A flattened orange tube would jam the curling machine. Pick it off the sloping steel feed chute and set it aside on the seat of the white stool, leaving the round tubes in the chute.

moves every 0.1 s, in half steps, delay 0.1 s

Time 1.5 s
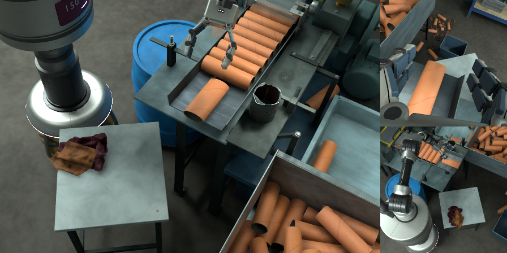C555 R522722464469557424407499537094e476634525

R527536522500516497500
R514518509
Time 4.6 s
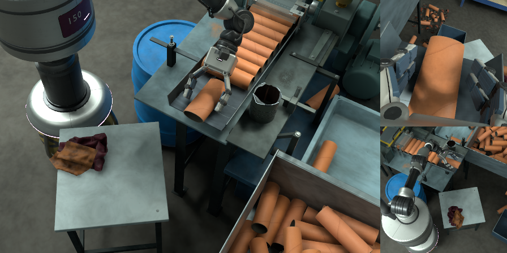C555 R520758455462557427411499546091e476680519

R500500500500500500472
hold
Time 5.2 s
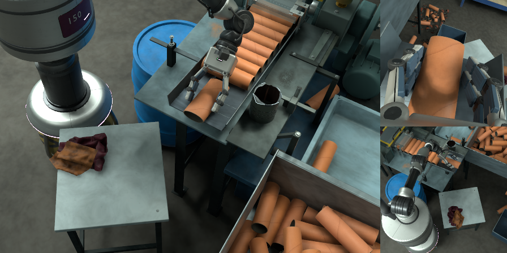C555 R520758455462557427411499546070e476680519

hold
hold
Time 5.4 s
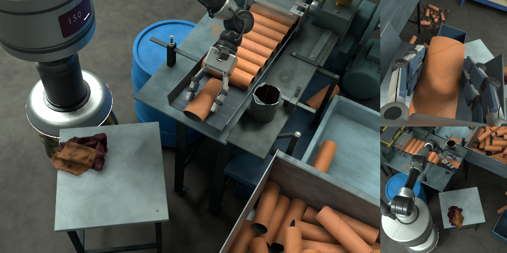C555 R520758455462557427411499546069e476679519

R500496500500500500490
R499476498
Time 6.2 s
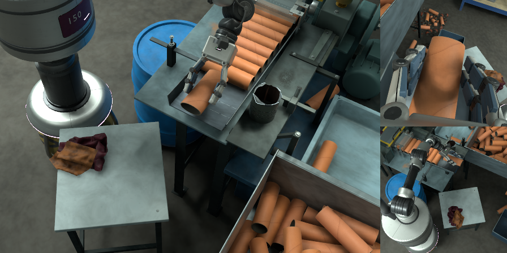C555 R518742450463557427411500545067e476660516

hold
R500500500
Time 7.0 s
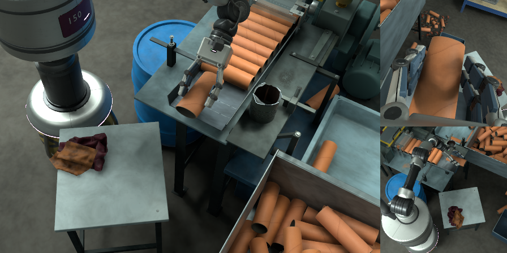C555 R514739443465558426410500543067e474654512

R444520411500480494500
R439526415500478494500
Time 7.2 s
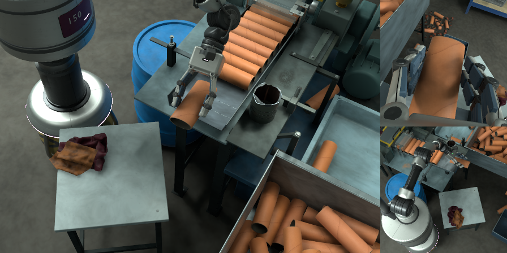C555 R509741434470558425408501538067e471650507

R433536426502476496500
R428546441503474497500
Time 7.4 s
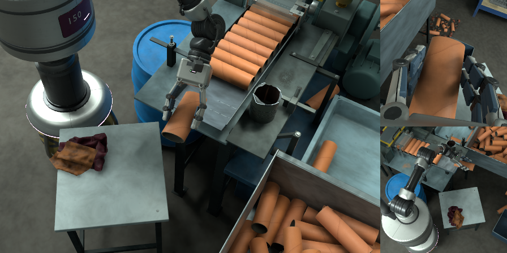C555 R503743425477559423405503531067e467646501

R425560459504476499500
R427570474506478500500
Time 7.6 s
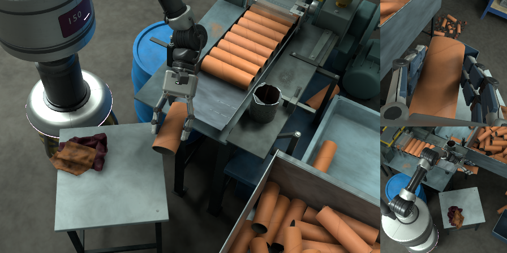C555 R495748418485560421402504522067e463644495

R433582487505478503500
R438588496505480503500
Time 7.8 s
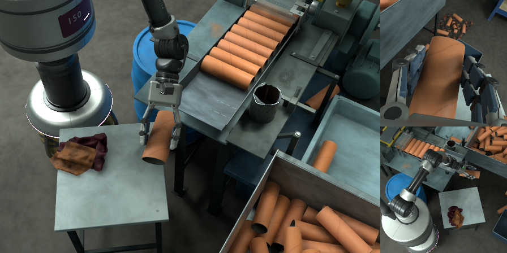C555 R488755415491561421401504514067e460645490

R446592499503482503500
R450596501503482503500
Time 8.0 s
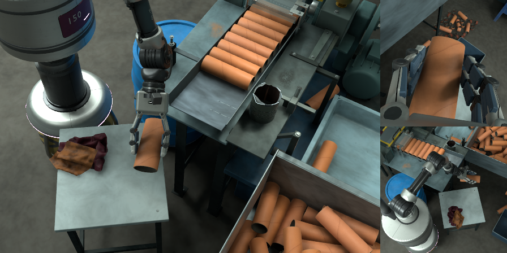C555 R481764414496563422400502506067e458649485

R453598501503480503500
R452596502501480502500
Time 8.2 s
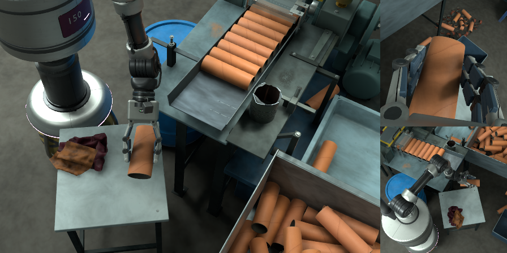C555 R476774414501563423400501500067e456656482

R453594504501480502500
R454596505501480502500
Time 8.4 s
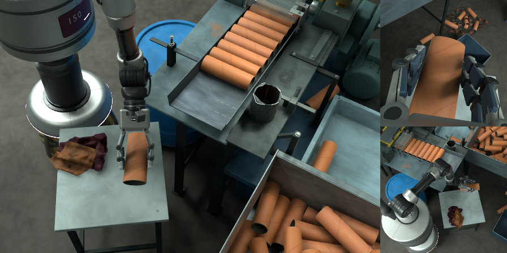C555 R471785414506564423400500493067e453664478

R457598508501480502500
R461600510503482500500
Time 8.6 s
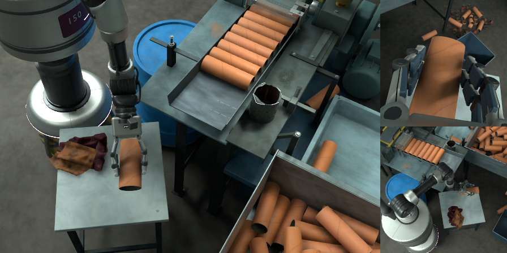C555 R466795415511564424401500486067e450672474

R471600509503486500500
R478602506502490499500
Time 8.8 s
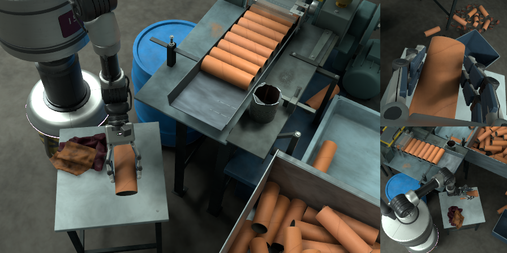C555 R462805416516565426402500479067e445682472

R488596505500494500500
R494584502
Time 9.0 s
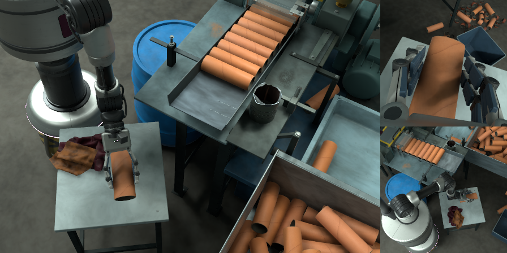C555 R459816417518565427403500476067e441693472

R500562500
R500544500
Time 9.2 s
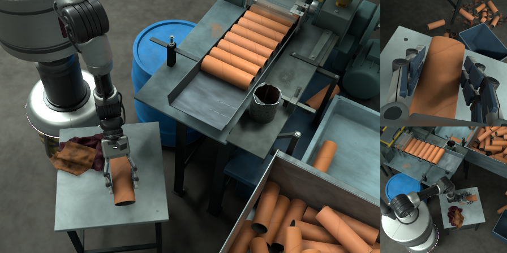C555 R459826417519565427403500474067e439703474

R500528500
R500520500
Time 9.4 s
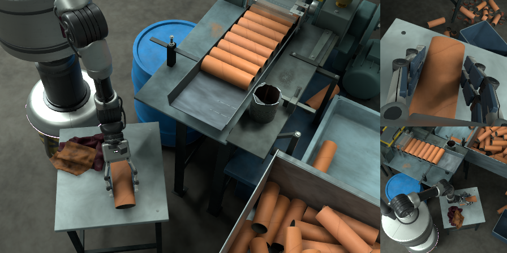C555 R458831417519565427403500474067e437708477

hold
R500502500
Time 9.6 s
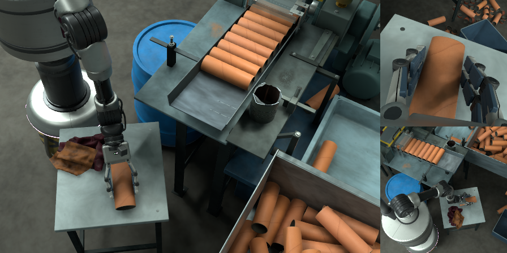C555 R458833417519565427403500474067e436710478

R500500500
hold
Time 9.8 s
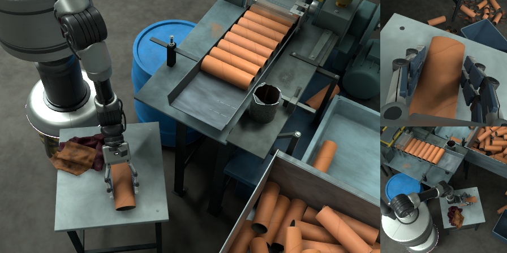C555 R458833417519565427403500474067e436711478

R500500500500500500518
hold
hold
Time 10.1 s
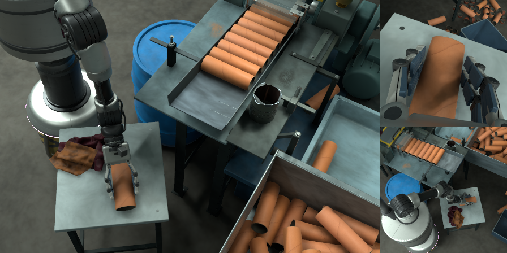C555 R458833417519565427403500474068e436711478

hold
hold
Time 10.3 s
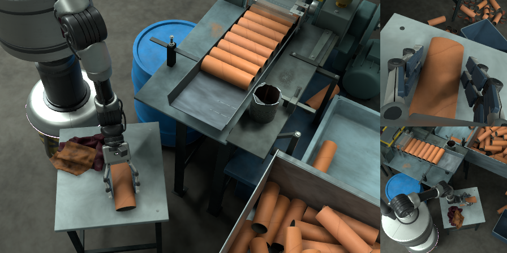C555 R458833417519565427403500474078e436711478

hold
R500496500
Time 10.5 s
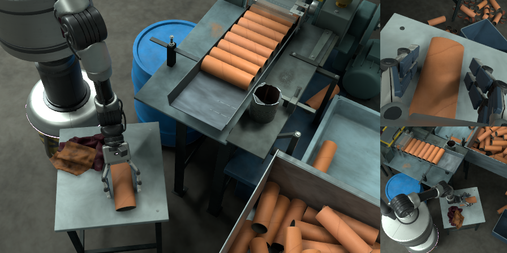C555 R458833417519565427403500474086e436711478

R500478506
R498454510500500500507
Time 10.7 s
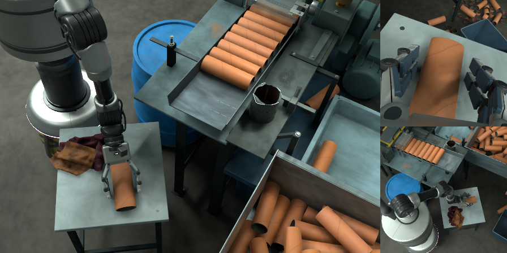C555 R458833417519565427403500474086e436711478

R496430517
R494416521500500500524
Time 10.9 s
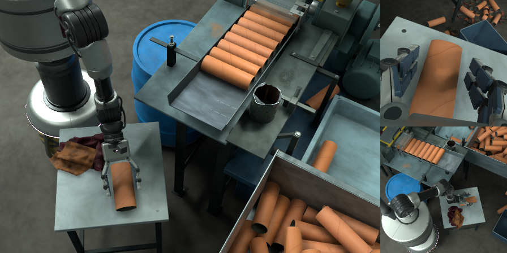C555 R458829418519565427403500474086e438705476

R492410528
R492416531500500500523
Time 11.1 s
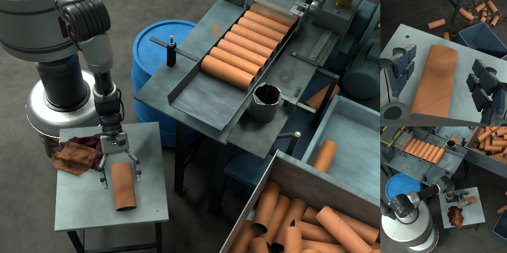C555 R457820420519565427403500474097e441696473

R492428528
R494444521
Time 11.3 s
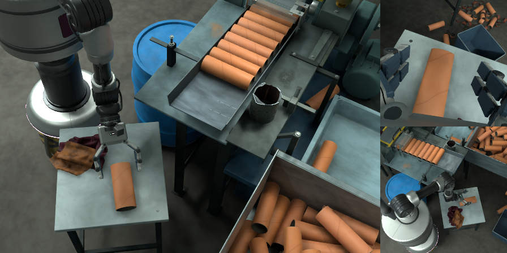C555 R457811424520565427403500474113e443687472

R498468513
hold
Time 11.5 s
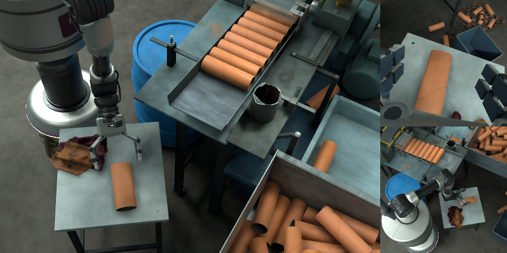C555 R456805426520565427403500474120e445680471

hold
hold
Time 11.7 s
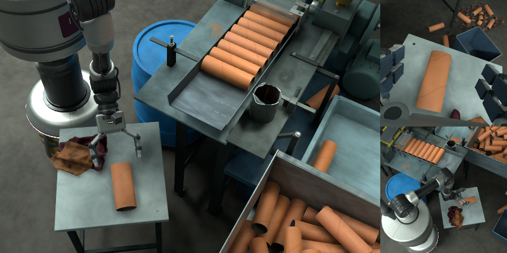C555 R456803427520565427403500474120e445679471

hold
hold
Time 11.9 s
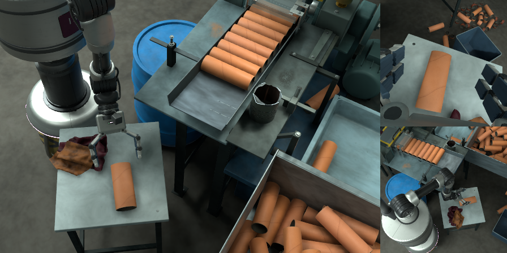C555 R456803427519565427403500474120e445679471

hold
hold
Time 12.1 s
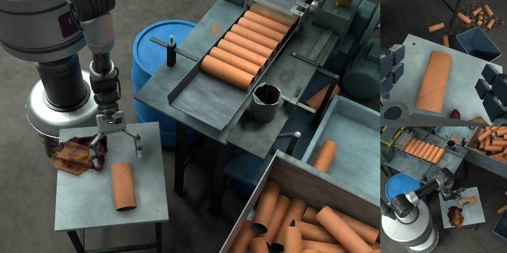C555 R456803427519565427403500474120e445679471

hold
hold
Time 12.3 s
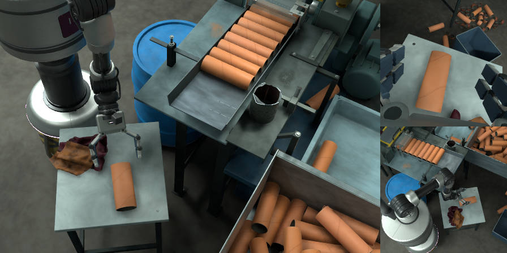C555 R456803427519565427403500474120e445679471

done
